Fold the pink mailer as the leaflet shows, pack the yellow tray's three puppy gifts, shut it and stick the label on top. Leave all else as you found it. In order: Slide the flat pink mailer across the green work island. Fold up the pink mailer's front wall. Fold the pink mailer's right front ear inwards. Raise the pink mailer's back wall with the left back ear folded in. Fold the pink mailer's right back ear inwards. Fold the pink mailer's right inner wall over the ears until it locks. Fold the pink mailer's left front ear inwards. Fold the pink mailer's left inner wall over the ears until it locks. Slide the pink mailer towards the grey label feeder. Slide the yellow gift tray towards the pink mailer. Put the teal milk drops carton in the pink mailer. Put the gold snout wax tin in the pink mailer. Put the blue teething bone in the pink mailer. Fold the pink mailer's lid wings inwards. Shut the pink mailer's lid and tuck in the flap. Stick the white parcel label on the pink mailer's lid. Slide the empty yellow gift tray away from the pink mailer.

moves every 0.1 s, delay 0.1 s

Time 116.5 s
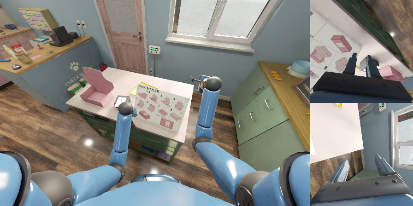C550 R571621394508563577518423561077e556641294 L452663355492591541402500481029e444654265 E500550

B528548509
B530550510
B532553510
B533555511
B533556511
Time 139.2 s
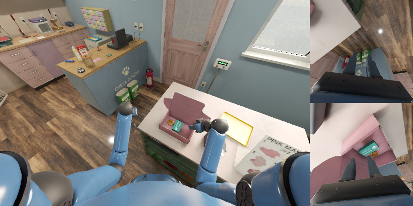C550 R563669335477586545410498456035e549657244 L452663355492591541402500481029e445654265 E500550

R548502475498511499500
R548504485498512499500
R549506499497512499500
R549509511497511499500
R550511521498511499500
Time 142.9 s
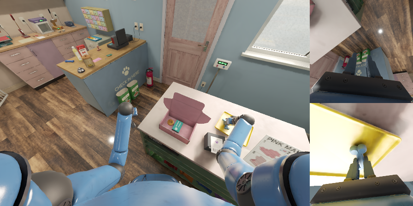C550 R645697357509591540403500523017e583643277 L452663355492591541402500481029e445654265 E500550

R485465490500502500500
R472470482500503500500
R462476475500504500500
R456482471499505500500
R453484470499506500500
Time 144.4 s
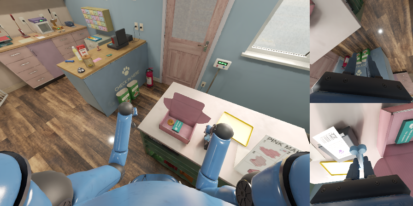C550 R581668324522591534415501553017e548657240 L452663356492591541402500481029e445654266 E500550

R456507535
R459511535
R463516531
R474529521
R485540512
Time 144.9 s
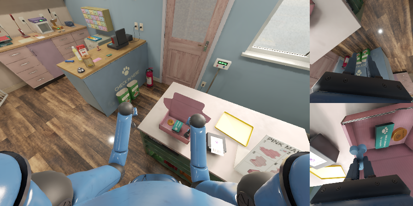C550 R559674340522591534416500554017e548657248 L452663355492591541402500481029e445654265 E500550

R494546505
R499544502
R500535500
R500524499500500500512
R500512500
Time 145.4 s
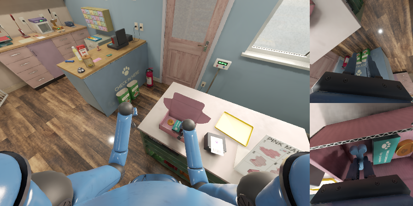C550 R557695342522591534416500554017e548657244 L452663355492591541402500481029e444654265 E500550

hold
R500500500
hold
hold
hold
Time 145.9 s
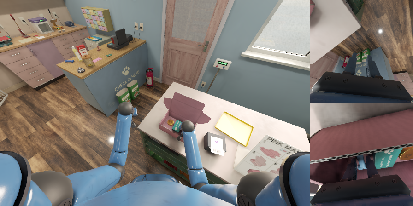C550 R557698342522591534416500554029e548657243 L452663355492591541402500481029e445654265 E500550

hold
R500484500 L499502506499511499516
R500467500 L498506513499524498500
R500454500 L496509520499535497500
R499450500 L495510525501542496500
R499457500 L495510527504546493500
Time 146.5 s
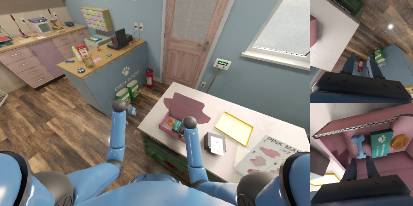C550 R557680342521591535416500554029e548657248 L451667364516591538405505530045e441652272 E500550

R500469501 L496510527507547491500
R501483501 L496509527512545488500
L496508527515542484500
L496506523515534482500
L497504520514526481500
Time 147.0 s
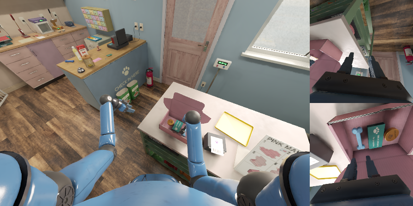C550 R557671342522591534416500554029e548656252 L449672377560576525452509587045e432647284 E500550

L497504518512521482500
L497503515510516484500
L498502511508511487500
L499502505504505493500
R500499499
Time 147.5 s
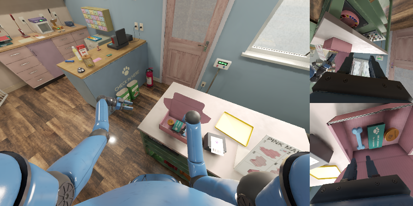C550 R557671342522591534416500554029e548656252 L448673385585550514484500599045e422634300 E500550

L501500499
hold
hold
L500500500
R500497500 L500497500
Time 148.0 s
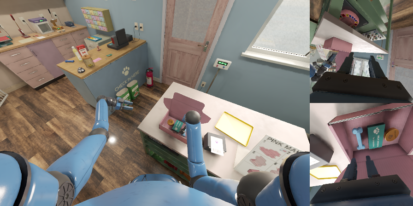C550 R557671342522591534416500554029e548656252 L448674385586550514484500599045e421633302 E500550

R500490500e500491500 L500490500e500491500
R500482500e500482499 L500482499e500481501
R500476500e500477500 L500475499e500477500
R500473499e500478502 L500473499e500479500
R500475499e500479501 L500476500e500479500
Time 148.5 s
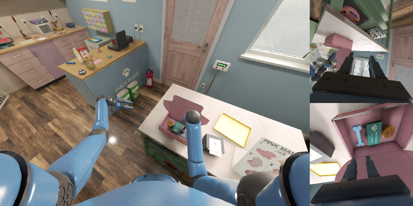C550 R557670342522591534416500554029e548656253 L448672385586550514484500599045e422633302 E500550

R500479500e500479500 L500479500e500479500
R500481500e500479499 L500480500e500479500
R500483500e500479497 L500483500e500478501
R500490500e500485496 L500491499e500483502
L500497499
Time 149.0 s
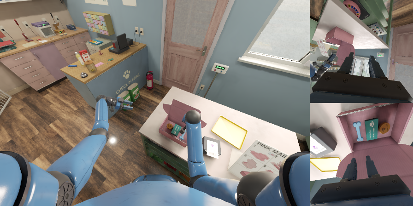C550 R557671342522591534416500554029e548656252 L448674385586550514484500599045e421633302 E500550

hold
hold
hold
hold
B500502496
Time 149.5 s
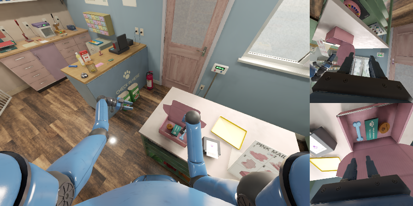C550 R557671342522591534416500554029e548656252 L448674385586550514484500599045e422633301 E500550

B499506486
B498512471
B497519458
B496524447
B496527438
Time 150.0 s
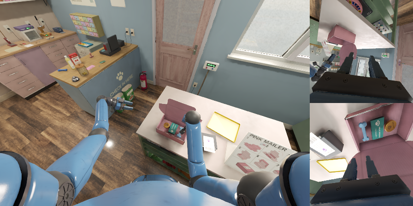C550 R557671342521592534416500554029e548656254 L447674385585550514484500599045e420633300 E500550

B496530431
B496532428
B496531428
B497530430
B497527436
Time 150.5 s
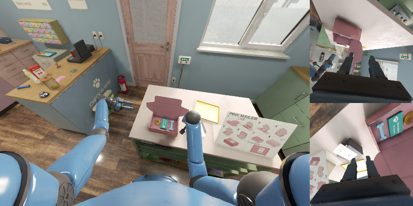C550 R557671342522591534416500554029e548656253 L448674385586550514484500599045e422633302 E500550

B497524444
B497519455
B498514467
B499508481
hold
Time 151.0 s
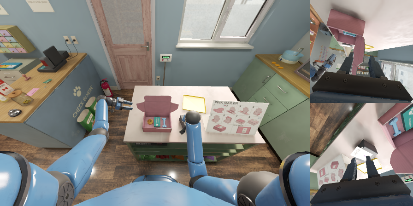C550 R557671342522591534416500554029e548656253 L448674385586550514484500599045e422633302 E500550

hold
hold
hold
hold
hold
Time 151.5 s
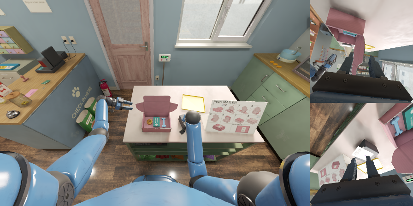C550 R557671342522591534416500554029e548656252 L447674385585550514484500599045e421633301 E500550

R498500507499489501517
R497502516499477503500
R497503524499467504500
R496504529499459505500
R495504532502454506500
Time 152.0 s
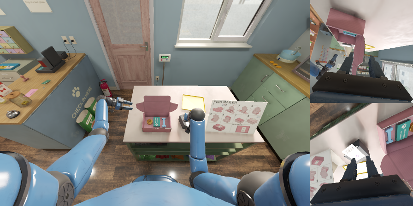C550 R555673352499593537401495509044e550655260 L448674385586550514484500599045e422633302 E500550

R495503532505453506500
R494502531509454507500
R494501530512455509500
R494501531515456512500
R494500531517459515500
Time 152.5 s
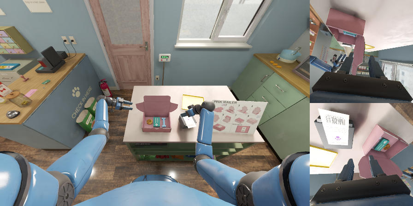C550 R553674368458584534425488435046e556651273 L448674385586550514484500599045e422633301 E500550

R495499527517467517500
R495499523515474517500
R495499520513479516500
R497498517511483514500
R498499511508488510500
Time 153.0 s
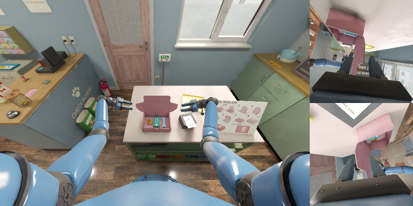C550 R550674382418554519476498403046e569636296 L447674385585550514484500599045e421633301 E500550

R499500505504494505500
hold
hold
hold
hold
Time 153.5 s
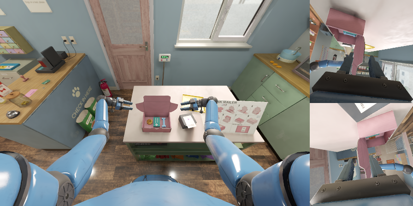C550 R550674383415550517481500402046e571633300 L448674385586550514484500599045e421633302 E500550

R486509503500500500484 L510505501
R472517506 L520511503500500500484
R469519506 L525514504
R474516505 L525514505
R484509503 L522512504
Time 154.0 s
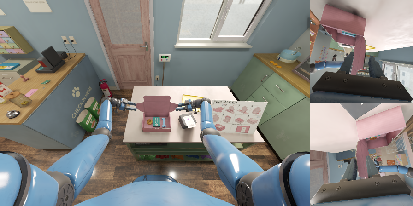C550 R538681386415550516481500402030e566633301 L457679387586550514484500599033e426633302 E500550

R495502500500500500470 L517509502501500500480
L510505501
R501499499
hold
R500500500500502500500 L499500499500499500500
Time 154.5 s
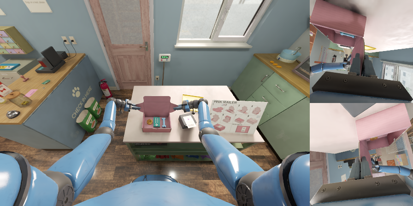C550 R536682386415550516481500402007e565633302 L462682387586550514484500599013e428633303 E500550

R499500498500509500500 L500500496499492500500
R498500495500517500500 L502500492499484500500
R497500492500522500500 L504500489500478500500
R495500490500528500500 L506499489500472500500
R493500490500533500500 L507499489500468500500
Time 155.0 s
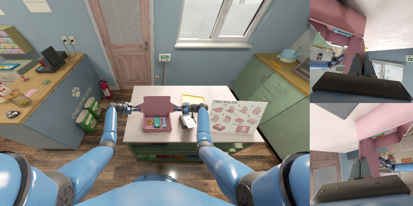C550 R536682384425550543450500413006e559648281 L463682384576551540453500588014e433648282 E500550

R491501491500535500500 L509499490500465500497
R490501492499537500500 L510500492500463500509
R490501492500535500500 L510500494501465499500
R491502493502529500500 L510500495503470499500
R492502495503524500500 L509501496504475499500
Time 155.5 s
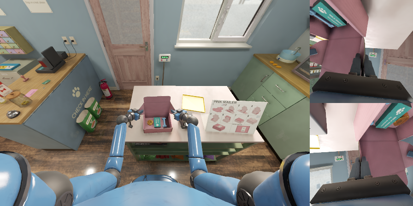C550 R532682380462550578410500456006e550656257 L467682381541550576412500548012e441656258 E500550

R493502496503521500500 L508502496504478499500
R493503496504519501500 L507502496505481499500
R493504495505517501500 L507502496506483499500
R494504495506515501500 L506502496507484498500
R494504495507514501500 L505503496508486498500
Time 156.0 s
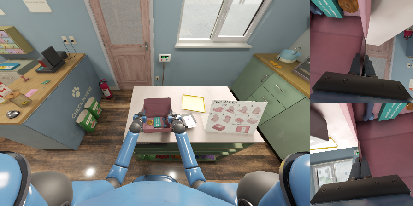C550 R528683377495540592400500495006e548657245 L471683378508541591400499509013e442657248 E500550

R494505495508513501500 L505504495509487498500
R495505494510509501500 L503505495510490498500
R497506493511505500500 L501505494512493498500
R498507493512503499500 L500506493513496499500
R498508493513501499500 L500506493513498499500
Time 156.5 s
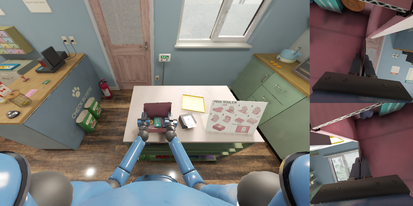C550 R527685373509521597401496510006e548657243 L472686374494521598400502493013e442657246 E500550

R498508493513500498500 L500506493513500499500
R498509494512500498500 L500507494513500500500
R498509495512500498500 L500507495512500500500
R498508496510500498500 L501505496510500500500
R499506498507500498500 L501503498508500500500
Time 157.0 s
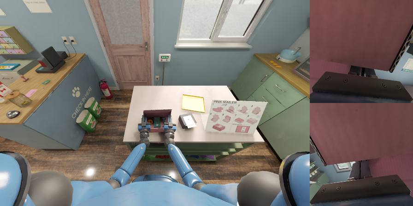C550 R526689370510498600401494509007e548657244 L472689371494499600400504494013e443657248 E500550

R499503499 L500501499
L500500500501500499500
hold
L500500500500500500500
hold
L500500500500500500517
hold
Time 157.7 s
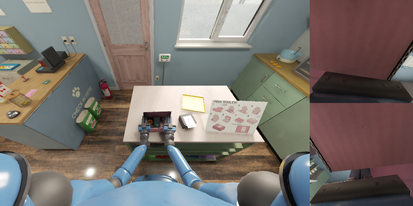C550 R526689370509495599401494509007e547657245 L473690371494495600400505494013e444657249 E500550

hold
hold
hold
hold
L499500499
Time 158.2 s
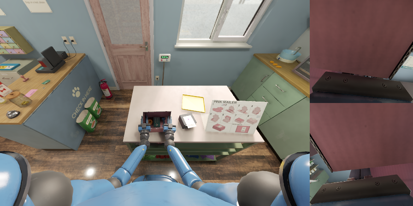C550 R526689370509495599401494509006e547657245 L473690371494495600400505494030e444657249 E500550

L500501487
L501502471500499500526
L494501462500496500500
L484499460500493499500
L469492472501489497500
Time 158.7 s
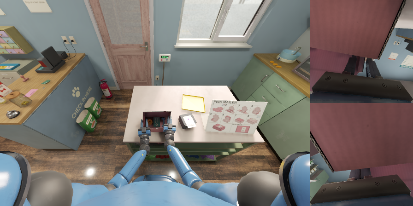C550 R526690370509495599401494509006e547657245 L472690360491495600400505492030e439657241 E500550

L456483489502484495500
L454472504504480493500
L460462513505480491500
L464457517506481489500
L464455517506481488500
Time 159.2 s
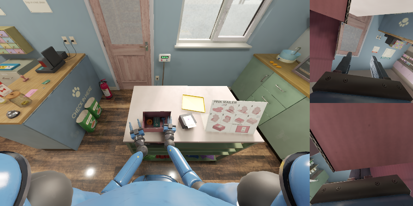C550 R526690370509495599401495509006e548657245 L452679355462494592408516464056e436657235 E500550

L464455515506481487500
L464456513506481485500
L464456512507482482500
L466457512508483479500
L478460514509487474500
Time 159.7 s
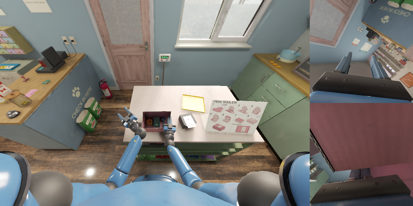C550 R526690370509495599401495509006e547657245 L430652363430501571438548438056e443657249 E500550

L493464517509491470500
L516483521505496469500
L537504524499501469500
L550516523494504471500
L555517520492506474500
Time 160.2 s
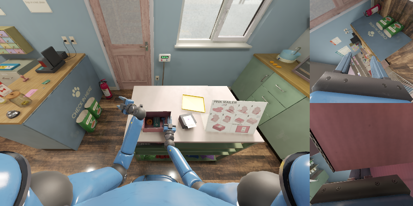C550 R526690370509495599401495509006e548657245 L436644374434537565481575437056e451653269 E500550

L557515516490507476500
L559512512489507478500
L560508507488508479500
L561507502487509480500
L561505497486510482500
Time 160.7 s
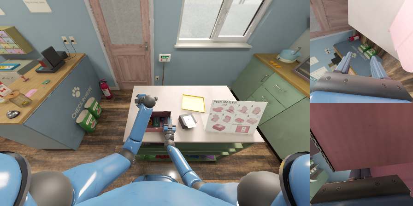C550 R526690370509495599401495509006e547657245 L469650380466572560502564423056e460646283 E500550

L560503492484510484500
L558501488484510485500
L553500484485510487500
L535505479489507491500
L516512476495504496500
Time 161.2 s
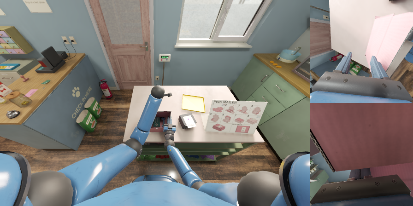C550 R526690370509495599401495509006e547657245 L499651374497592540501540408056e467639290 E500550

L504521476
L500526479499500499500
L499532483497500500500
L499537489497500500500
L499537498494500500500
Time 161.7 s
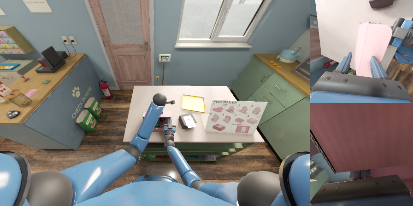C550 R526690370509494599401495509006e547657245 L502663363500593536500536407055e464646281 E500550

L499534505491500500500
L499528510484500501500
L499523513477500500491
L499514513
L499509510499500500500
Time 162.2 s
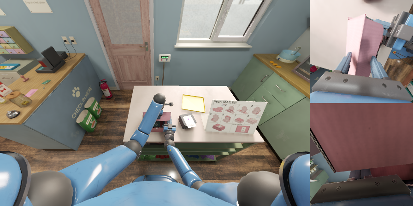C550 R526690370509496599401495509006e547657245 L502678367500600509500509400057e466638293 E500550

R500500499501500500500 L499505505504500500500
L499503503
R500499498
L498503504503499500492
hold
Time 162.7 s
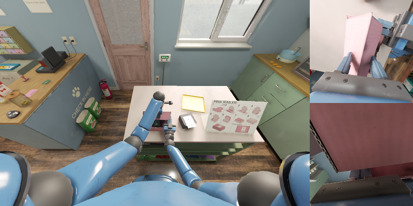C550 R526690371509495599401495509006e547657246 L502679368500600510499510401054e466638293 E500550

L498503503
L498503503502498501500
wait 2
R501499498501497498500
R502499498501494496500
R503499498501493495500
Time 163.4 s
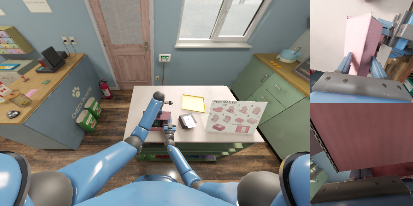C550 R526690371506495600400497506006e548657244 L502678368500599511499511401052e466638293 E500550

R503499498501494495500 L499503500
R502499499500496497500
hold
hold
R500499500500500500517
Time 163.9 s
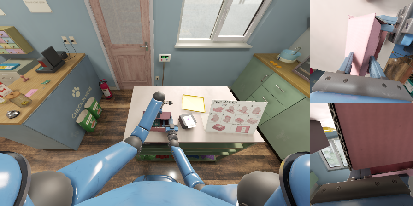C550 R527690370498495600400503498006e548657243 L502679369500599512500512401047e466638293 E500550

hold
hold
hold
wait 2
R500501497
R500502485
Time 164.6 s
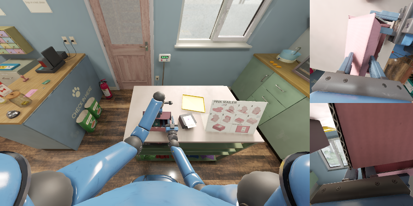C550 R528690370498495600400503498023e548657242 L502679369500599512500512401047e466638293 E500550

R501502471500501500504
R505502463499503502500
R511501463497506505500 L499502500501500500500
R519501474494512509500 L498505500505500500500
R525500488492516513500 L498508500508501500500
